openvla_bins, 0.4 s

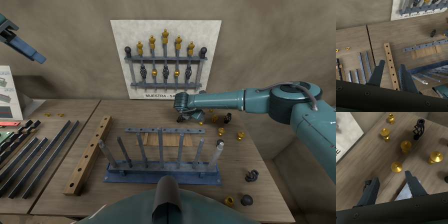R 145 19 670, 44 27 86, 72 47 -51, 58. L -376 -156 369, 19 39 90, 90 31 -32, 33. Base. Head 0 43. Camera 561, 0 -73 -69

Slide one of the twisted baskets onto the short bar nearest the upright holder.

128 128 128 128 128 128 134 128 128 128 128 128 128 78 142 157 128 128 128
